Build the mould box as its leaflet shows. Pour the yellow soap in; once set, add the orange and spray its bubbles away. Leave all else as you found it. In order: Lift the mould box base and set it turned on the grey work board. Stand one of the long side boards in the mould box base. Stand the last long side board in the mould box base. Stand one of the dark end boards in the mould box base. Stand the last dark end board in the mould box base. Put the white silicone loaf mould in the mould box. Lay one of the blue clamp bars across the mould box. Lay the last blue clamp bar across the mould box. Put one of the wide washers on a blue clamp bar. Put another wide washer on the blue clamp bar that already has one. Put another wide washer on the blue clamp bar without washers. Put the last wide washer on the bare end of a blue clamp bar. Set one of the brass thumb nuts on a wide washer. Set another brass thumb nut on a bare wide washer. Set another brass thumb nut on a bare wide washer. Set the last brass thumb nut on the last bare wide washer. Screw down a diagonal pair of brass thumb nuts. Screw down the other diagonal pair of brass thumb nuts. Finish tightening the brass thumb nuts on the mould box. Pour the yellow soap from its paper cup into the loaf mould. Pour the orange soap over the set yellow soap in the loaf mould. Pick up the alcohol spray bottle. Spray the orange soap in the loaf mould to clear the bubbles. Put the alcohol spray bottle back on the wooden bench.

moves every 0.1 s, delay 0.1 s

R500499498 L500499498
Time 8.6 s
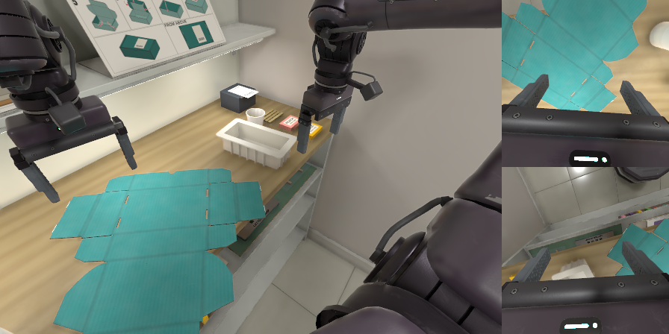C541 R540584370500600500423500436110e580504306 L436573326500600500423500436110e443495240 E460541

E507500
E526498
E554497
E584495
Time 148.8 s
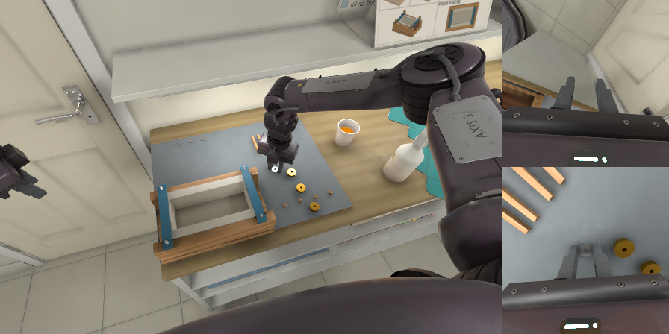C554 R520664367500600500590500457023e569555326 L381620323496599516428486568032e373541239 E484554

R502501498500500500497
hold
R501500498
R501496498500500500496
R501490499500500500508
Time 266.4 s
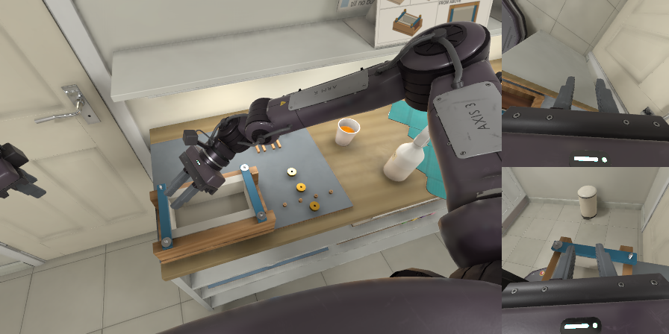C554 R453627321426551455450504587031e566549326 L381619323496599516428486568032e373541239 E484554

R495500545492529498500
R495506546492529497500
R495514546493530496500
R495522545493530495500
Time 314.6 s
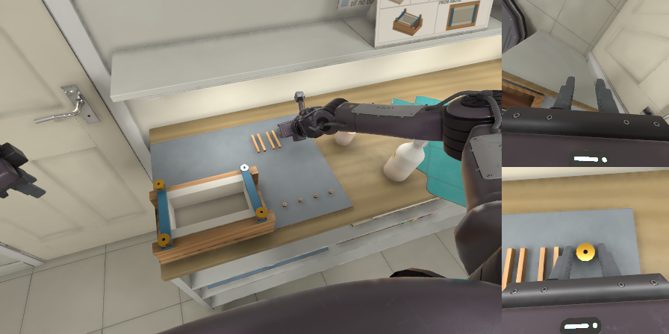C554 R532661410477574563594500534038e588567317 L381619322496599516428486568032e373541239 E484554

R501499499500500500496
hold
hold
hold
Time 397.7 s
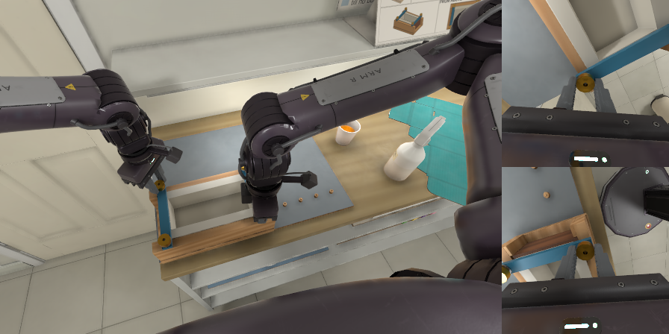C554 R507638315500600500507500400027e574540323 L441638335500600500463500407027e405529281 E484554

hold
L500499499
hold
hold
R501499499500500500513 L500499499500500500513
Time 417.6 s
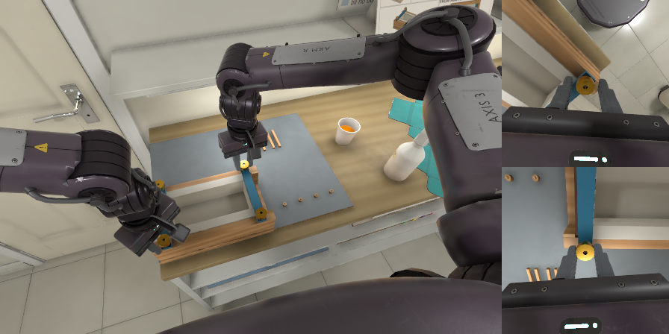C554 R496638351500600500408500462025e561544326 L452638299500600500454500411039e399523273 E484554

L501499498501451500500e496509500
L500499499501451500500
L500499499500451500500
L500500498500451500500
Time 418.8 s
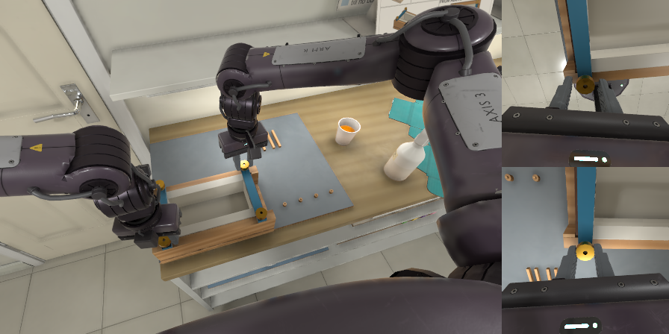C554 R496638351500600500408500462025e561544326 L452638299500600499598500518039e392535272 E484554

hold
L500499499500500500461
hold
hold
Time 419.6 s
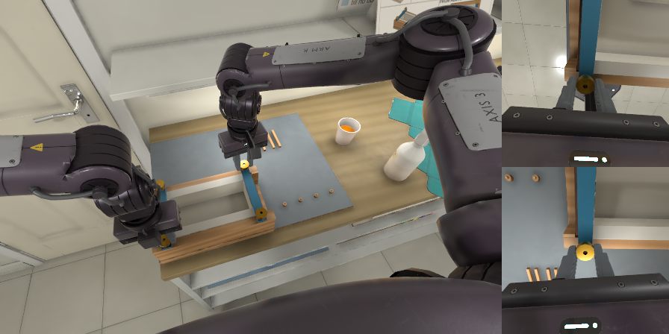C554 R496638351500600500408500462025e561544326 L452638299500600499596500527027e392536272 E484554

hold
L501500498501520500500
L501500498501541500500
L500500499500549500500
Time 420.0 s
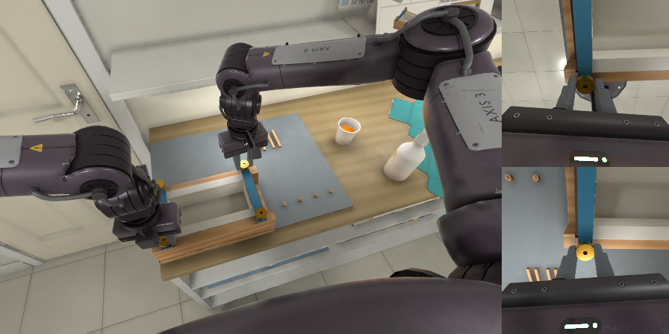C554 R496638351500600500408500462025e561544326 L452638299500600500600500507026e392535272 E484554

L501500499500546500500e504492502
L501500499500535500500
R500499499500500500500 L500499499500491500500
hold
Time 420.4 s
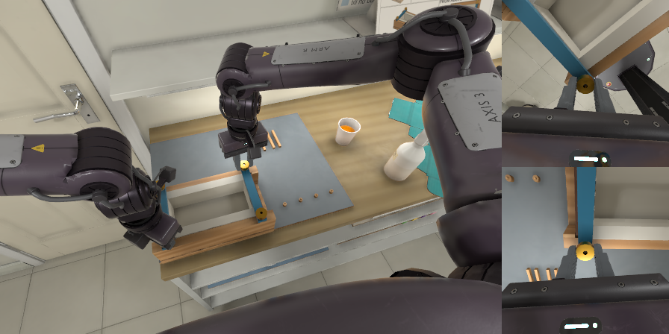C554 R496638351500600499408500462025e561544326 L452638299499600500590500457025e394532272 E484554

hold
hold
hold
hold
R501499499500500500514 L500500499500498500514
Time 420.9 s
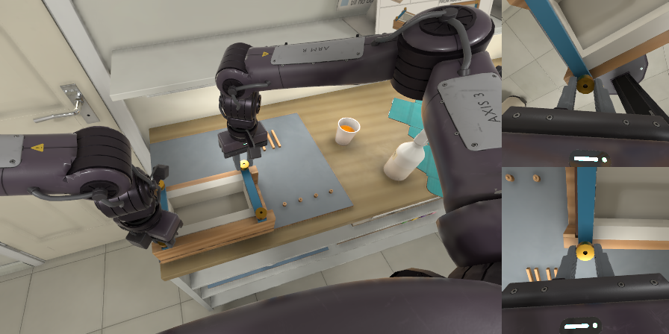C554 R496638352500600500408500461025e561544326 L452638299500600499595500470025e393533272 E484554

hold
hold
hold
hold
hold
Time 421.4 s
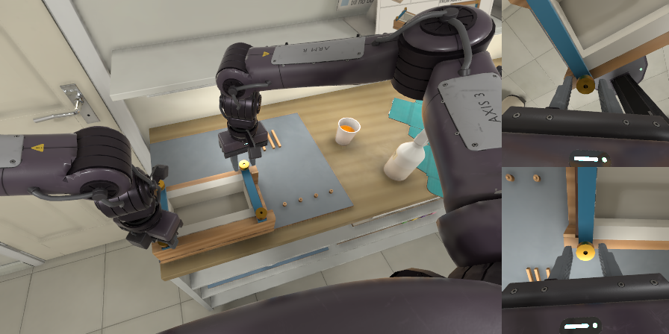C554 R496638352500600499408500461039e561544326 L452638299500600499596500471039e393534272 E484554

hold
hold
R500492499e498491499 L501490499
R500484499e497484498 L500480499
R500480499501500501500e499486498 L496476500502500501500
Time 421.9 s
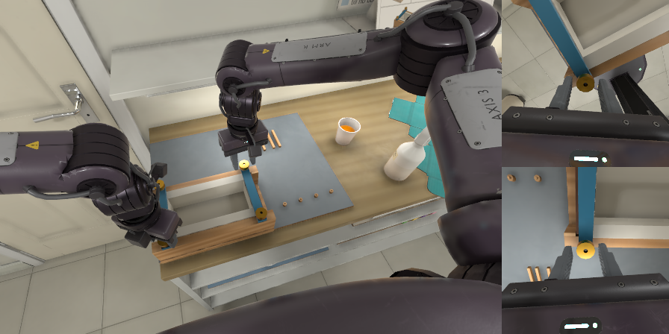C554 R496635352500600500408500462039e561542326 L452635299500600499596500472039e393533272 E484554

R500480499502499501500e503489498 L490477503503500503500
R501481503505495503500e509490497 L477478510505500504500
R502482506508492504500 L466479516507500505500
R504480507509489503500 L458480518509500506500
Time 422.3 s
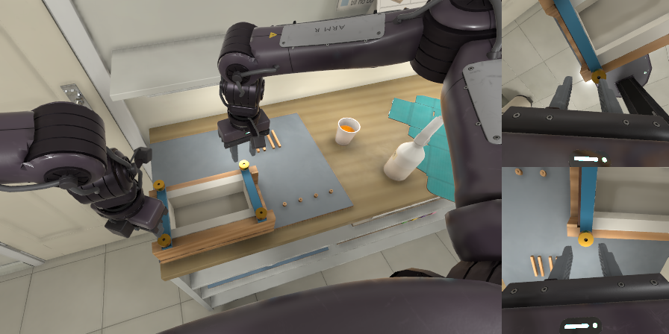C554 R496627353497600505410499457039e563536325 L444625302495600506596506472039e390527266 E484554

R506477507509487500500 L454482520509500505500
R507481504507489498500 L452484520509500504500
R506487501504493497500 L452485519510500504500e484502469
R504493501 L453484518510501503500e485504467
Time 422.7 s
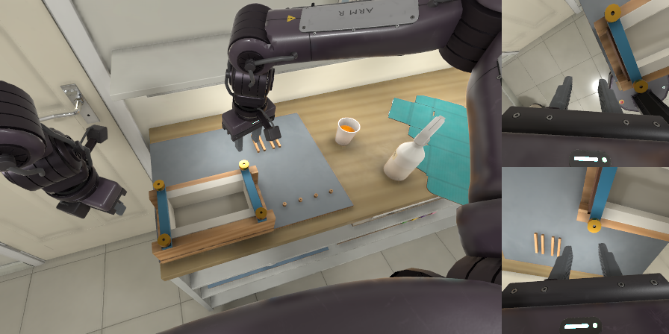C554 R498619356495599516418505443039e569531323 L424618312489597519595516473039e382526253 E484554

R502497500500499500500 L454483519510501502500
L454482518511500502500
L455481517511500502500
L459481517511501501500
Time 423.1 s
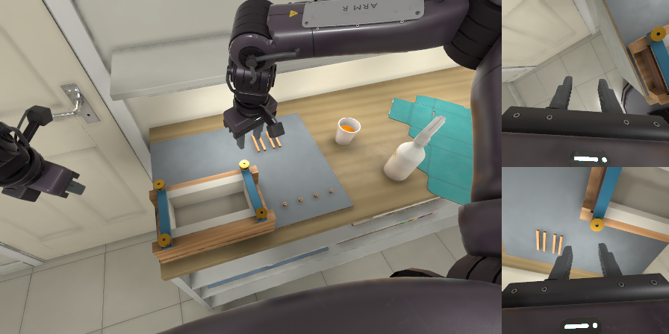C554 R499618356495599516419506441039e570530322 L403610320486593535594523476039e375529237 E484554

L465482515510501500500e493518478
R501500499 L474486512508500500500
L484492508505500500500
L493495504
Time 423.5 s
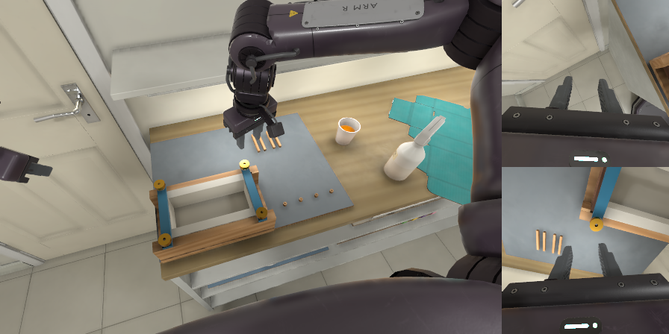C554 R499618356495599516419506441039e570530322 L389604327487588546594526478039e372537226 E484554

hold
hold
hold
hold
hold
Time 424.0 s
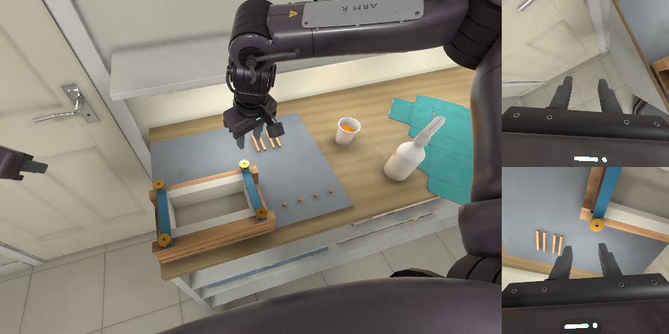C554 R499618356495599516419506441039e570530322 L388603327487587547594526478039e372537225 E484554

hold
B500498500
B500495500
B500490500
B500485500
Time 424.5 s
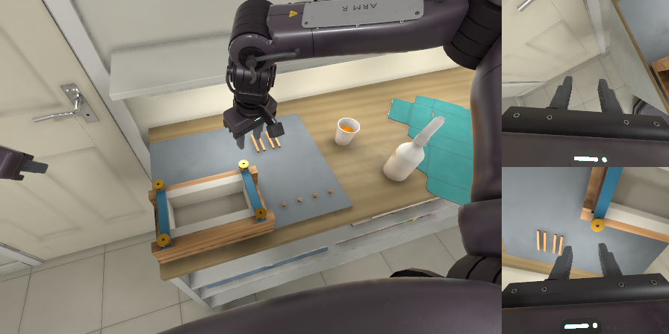C554 R499618356496599516419506441039e570530322 L388603327487587547594526478039e372537225 E484554

B500480500
B500476500
B499472500
B499468501
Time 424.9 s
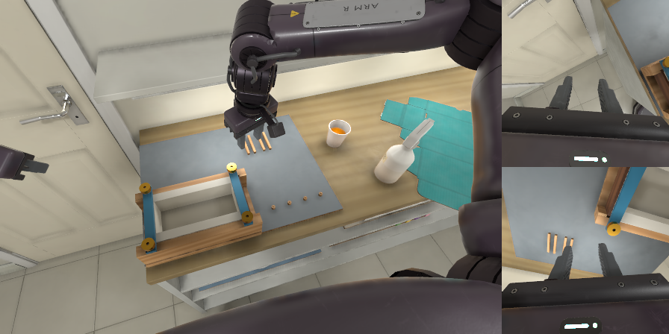C554 R500618356495599516419506441039e569530322 L388603327487587547594526478039e371537225 E484554

B500464501
B500460501
B500456500
B500453500
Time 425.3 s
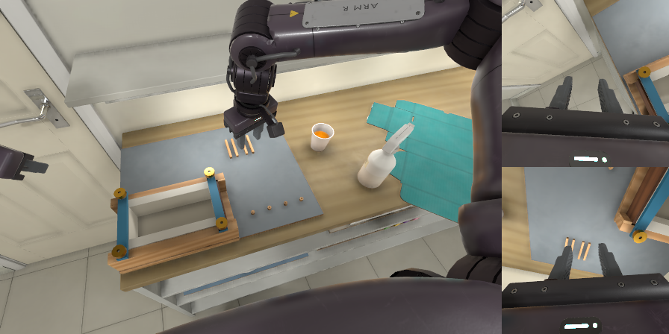C554 R500618356496599516419506441039e569530322 L388603327487587547594526478039e370537225 E484554

B500450500
B499446501
B499443501
B499440501
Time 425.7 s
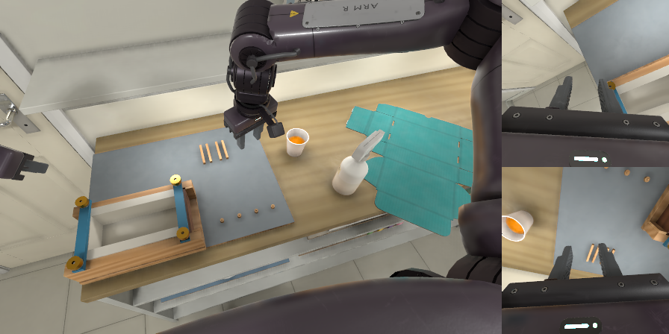C554 R499618356496599516419506441039e568530321 L388603327487587547594526478039e369537224 E484554

B500438500
B500436500
B500434501
B499433501
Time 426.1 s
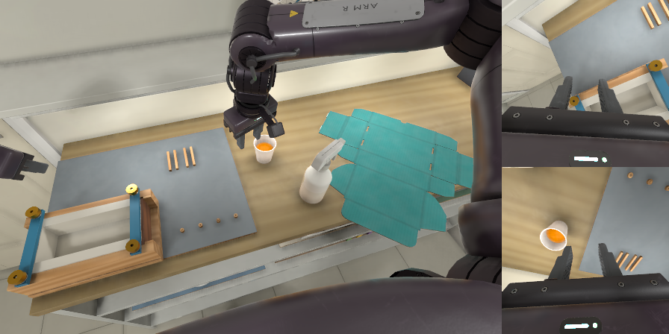C554 R499618356495599516419506441039e567530321 L388603327487587547594526478039e368537224 E484554

B499431501
B499430501
B500429501
B500429500
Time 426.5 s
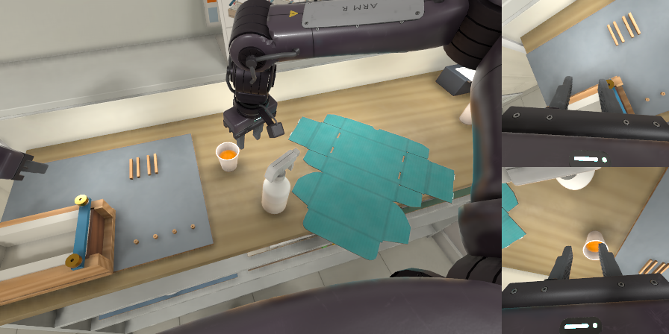C554 R499618356495599516419506441039e567530321 L388603327487587547594526478039e368537224 E484554

B499428500
B499428501
B499429501
B500430501
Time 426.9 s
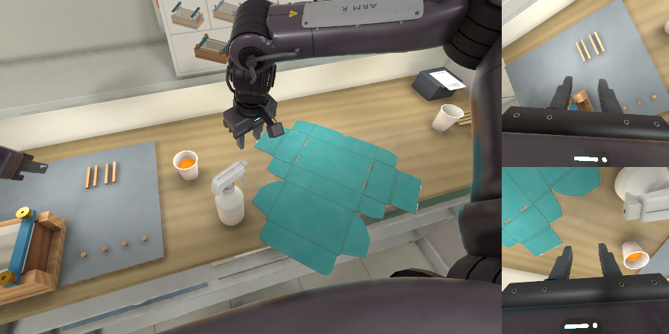C554 R499618356495599516419506441039e566530321 L388603327487587547594526478039e368537224 E484554

B500430501
B500431501
B499433501
B499435500
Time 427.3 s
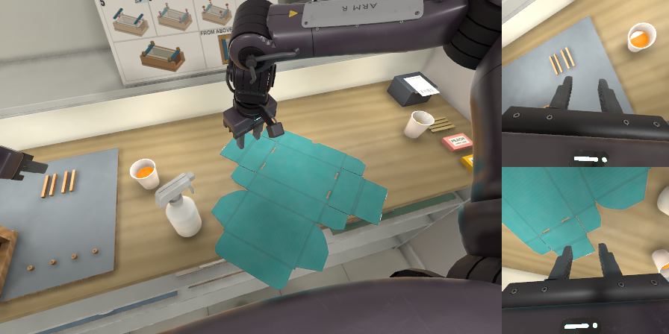C554 R499618356495599516419506441039e566530321 L388603327487587547594526478039e368537224 E484554

L501499498 B499437500
B500439501
B500442501
B500445501
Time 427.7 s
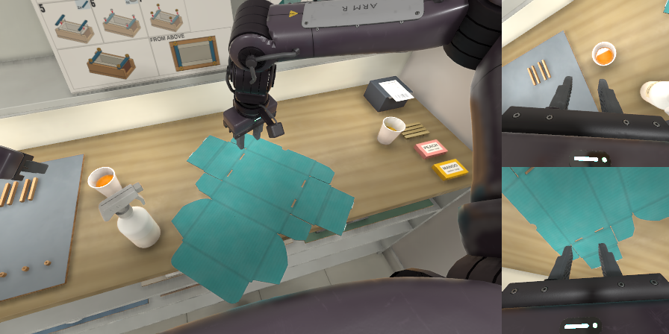C554 R499618356495599516419506441039e567530321 L388603327486587547594526478039e368537224 E484554

B499447500
B499450500
B499454501
B500458501
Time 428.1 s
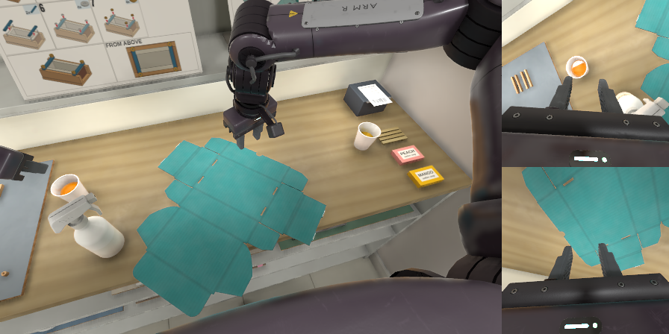C554 R499618356495599516419506441039e567530321 L388603327486587547594526478039e369537224 E484554

B500462500
B500466500
B500469501
B500473501
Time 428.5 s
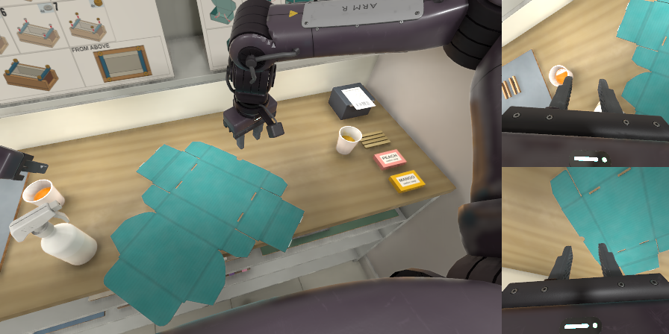C554 R499618356495599516419506441039e568530322 L388603327486587547594526478039e370537224 E484554

B500478500
B500483500
B500487500
B500491500
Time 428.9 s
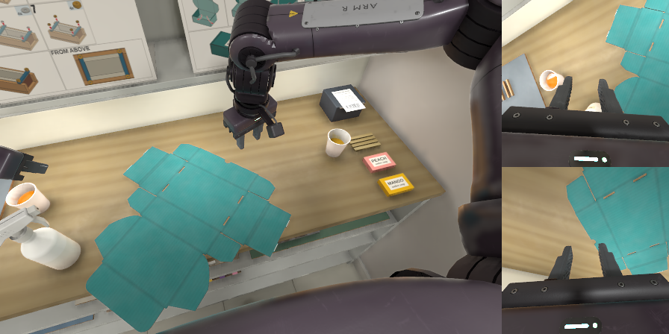C554 R499618356495599516419506441039e569530322 L387603327486587547594526478039e370537224 E484554

hold
hold
hold
hold
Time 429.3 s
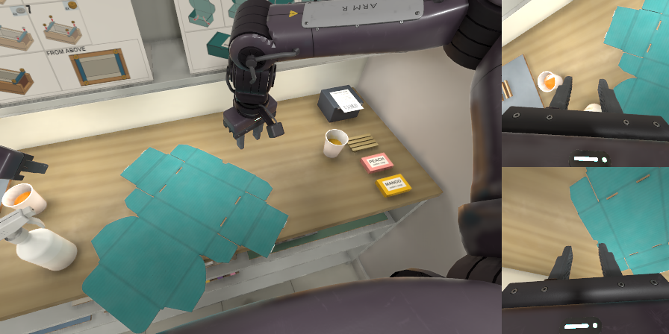C554 R499618356495599516419506441039e570530322 L388603327486587547594526478039e371537225 E484554

hold
hold
R511503502503495500540
R520507504507489499540
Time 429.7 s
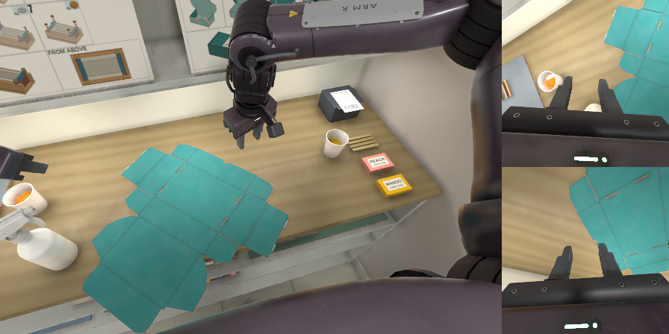C554 R499618356495598517420506440039e570530322 L388603327487587547594526478039e372537225 E484554

R529510507510484497540
R537512511512480495540
R540514513514477493540e532504488
R541515514515476491540e529504487
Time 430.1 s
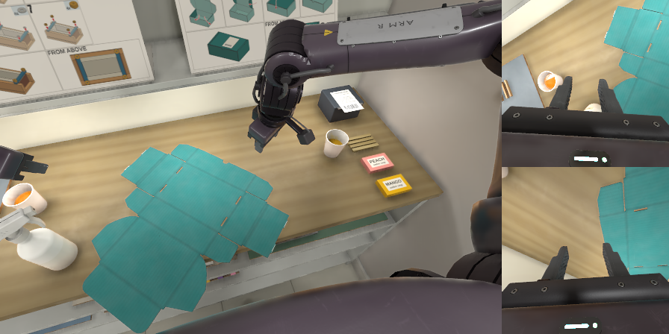C554 R513623361495595531439522424059e581532319 L388603327487587547594526478039e372537225 E484554

R539514514515476489530e528513488
R536513513514477487500e530520487
R534514512513478485500e527523487
R532514512513478484500e525524486
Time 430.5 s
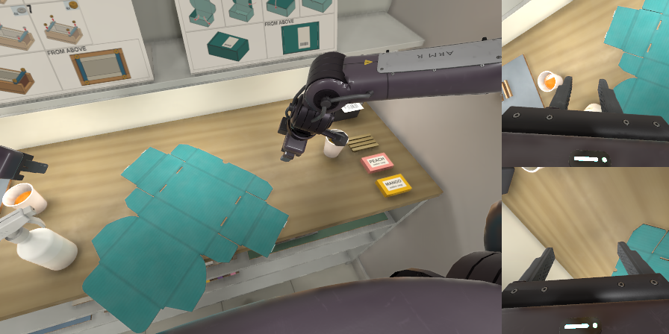C554 R529630367496587549475547415096e595537313 L388603327487587547594526478039e371537225 E484554

R529513510513479483500e522520485
R527512509513480482500e520520486
R525512508512480480500e518519486
R524512506511481479500e517519484
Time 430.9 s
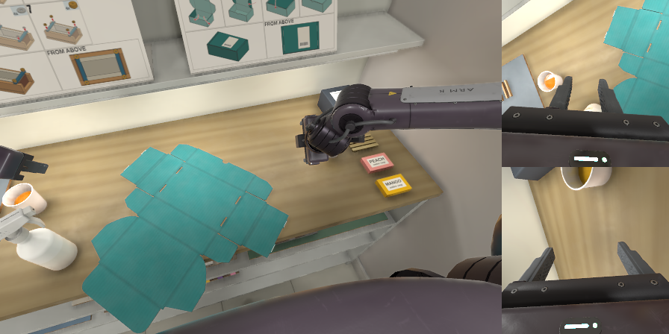C554 R542636372501576565516564425096e606546306 L388603327487587547594526478039e371537225 E484554

R522511505511482478500e513516484
R521511504510483477500e511515486
R519510503510484476500e509514489
R518510502510485475500e504513493
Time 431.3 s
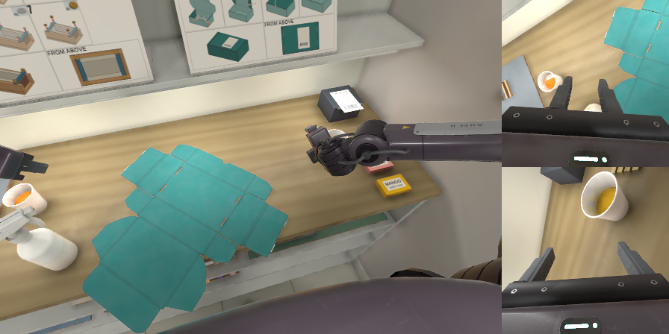C554 R551641374506564576556561444096e612554298 L388603327487587547594526478039e371537225 E484554

R518509502509486474500e500512498
R519508501508487474500e497511503
R518508500508488473500e493514506
R518507500508489473500e490517510
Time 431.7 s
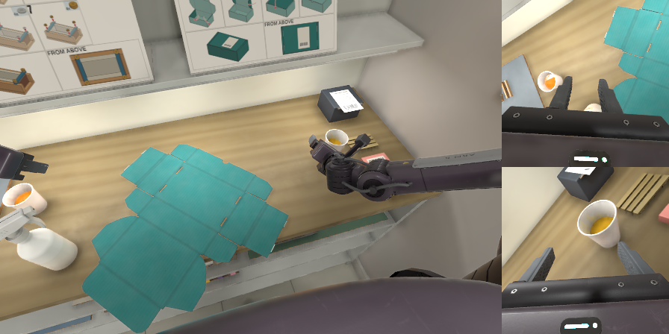C554 R560646375513551585585538465096e614559296 L388603327487587547594526478039e371537225 E484554

R517506499507491475500e489517510
R514504499506493477500e489517509
R511502499504495483500e493515504
R507501499503497489500e496511501
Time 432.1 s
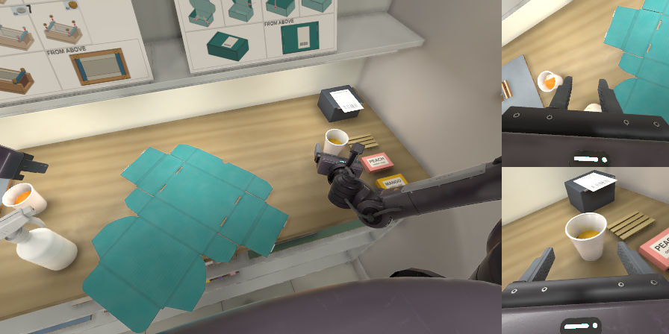C554 R567649375518538591597506478096e610566300 L387603327486587547594526478039e371537225 E484554

R504500499502498494500
hold
hold
hold
hold
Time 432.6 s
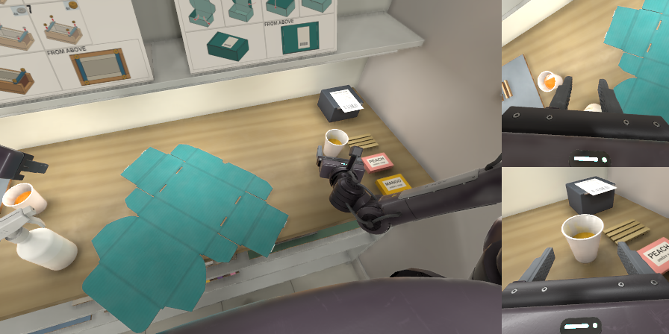C554 R568649375518534592598500481096e609569300 L388603327486587547594526478039e371537225 E484554

R500502506e499506499
R500506513501501501500e498508499
R502507516
R503506517500500500500
